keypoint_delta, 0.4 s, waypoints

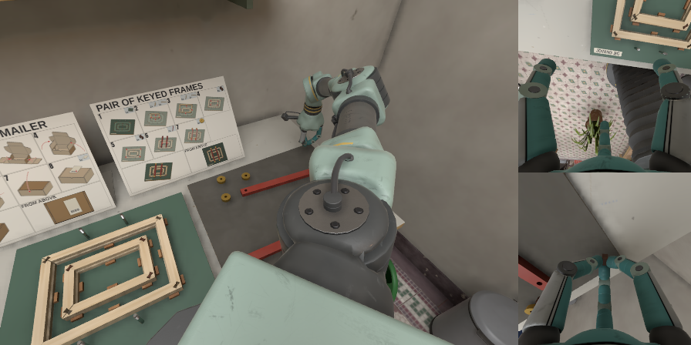R 185 571 753, 3 99 13, 60 -12 79, 2, tips 0 -11 147, 8 6 147, -6 3 146. L -418 340 12, 0 100 0, 42 0 91, 142, tips 0 82 147, 71 -41 147, -71 -41 147. Base. Head -65 44. Camera 619, 0 70 71, 100 0 0

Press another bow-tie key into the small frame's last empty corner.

R452442465504499504498500497t500506497i492493495m504498497 L500500499500499500500500500 B500500500
